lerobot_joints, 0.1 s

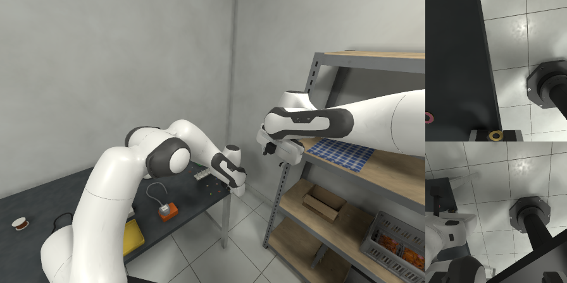R joints 21 -4 3 118 5 64 69, 548 -128 310, 0 9 -100, -73 -68 -6, 80. L joints 23 38 6 105 -6 38 -196, 627 49 12, 0 0 -100, -75 -67 0, 12. Camera -75 17 739, 85 16 -51, 19 -98 0
{"right_j1.pos": 21.3, "right_j2.pos": -4.0, "right_j3.pos": 2.6, "right_j4.pos": 118.0, "right_j5.pos": 5.4, "right_j6.pos": 63.9, "right_j7.pos": 68.7, "right_grip.pos": 100, "left_j1.pos": 23.2, "left_j2.pos": 37.8, "left_j3.pos": 5.9, "left_j4.pos": 104.6, "left_j5.pos": -5.9, "left_j6.pos": 37.9, "left_j7.pos": -195.7, "left_grip.pos": 15}

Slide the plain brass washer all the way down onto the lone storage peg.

{"right_j1.pos": 21.3, "right_j2.pos": -4.0, "right_j3.pos": 2.6, "right_j4.pos": 118.0, "right_j5.pos": 5.4, "right_j6.pos": 63.9, "right_j7.pos": 68.7, "right_grip.pos": 100, "left_j1.pos": 24.7, "left_j2.pos": 37.7, "left_j3.pos": 4.5, "left_j4.pos": 105.2, "left_j5.pos": -7.6, "left_j6.pos": 36.9, "left_j7.pos": -194.0, "left_grip.pos": 14}
